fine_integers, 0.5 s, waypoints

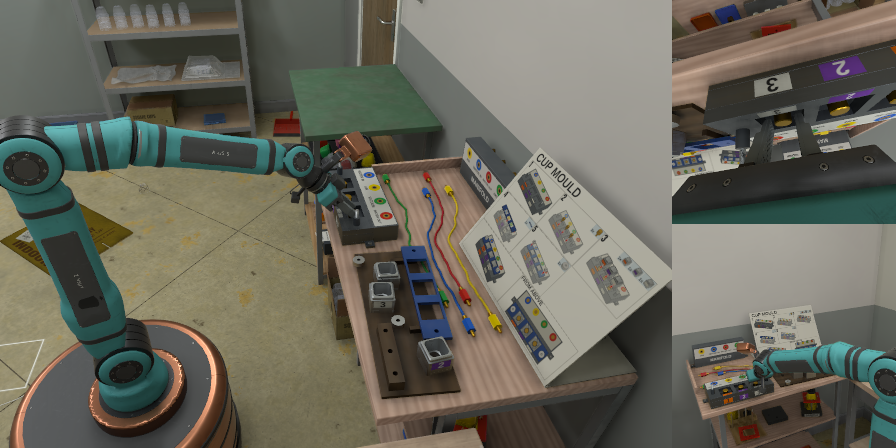R 639 316 917, 65 17 -74, -26 96 0, 30. Camera 706 -725 1671, -8 79 -61, 99 10 0
63901,31553,91737,-3229,23907,1190,2992

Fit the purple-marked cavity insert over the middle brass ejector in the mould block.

65561,27954,102998,-3357,23857,1336,6992
